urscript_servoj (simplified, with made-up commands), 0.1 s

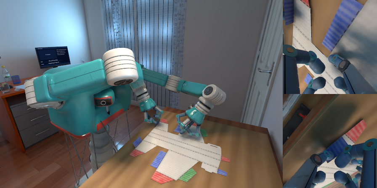R joints 117 12 -92 111 77 -79 128, 348 64 833, 47 -1 -88, 88 -3 47, 6, tips 0 0 123, 19 0 91, 0 19 91, -19 0 91. L joints 78 23 -51 58 103 -104 -56, 484 54 826, -49 -31 -81, 17 88 -44, 11, tips 0 5 126, 19 0 91, 0 -19 91, -19 0 91. Torso joints 313. Base. Camera 615 -522 1220, -48 81 -34, 87 50 -3
right: servoj([2.0459, 0.2051, -1.6105, 1.9316, 1.3353, -1.3746, 2.2351])
right: rq_move(243)
right: set_thumb([0.000, 0.000, 0.123])
right: set_index([0.019, 0.000, 0.091])
right: set_middle([0.000, 0.019, 0.091])
right: set_ring([-0.019, 0.000, 0.091])
left: servoj([1.3602, 0.4041, -0.8922, 1.0083, 1.7942, -1.8193, -0.9704])
left: rq_move(232)
left: set_thumb([0.000, 0.005, 0.126])
left: set_index([0.019, 0.000, 0.091])
left: set_middle([0.000, -0.019, 0.091])
left: set_ring([-0.019, 0.000, 0.091])
set_torso([0.313])
set_base([0.000, 0.000, 0.0000])

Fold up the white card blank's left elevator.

right: servoj([2.0451, 0.1875, -1.6093, 1.9474, 1.3294, -1.3838, 2.2672])
right: rq_move(245)
right: set_thumb([0.000, 0.001, 0.122])
right: set_index([0.020, 0.000, 0.091])
right: set_middle([0.000, 0.020, 0.091])
right: set_ring([-0.020, 0.000, 0.091])
left: servoj([1.3647, 0.4085, -0.8891, 1.0155, 1.7955, -1.8290, -0.9570])
left: rq_move(207)
left: set_thumb([0.000, 0.017, 0.131])
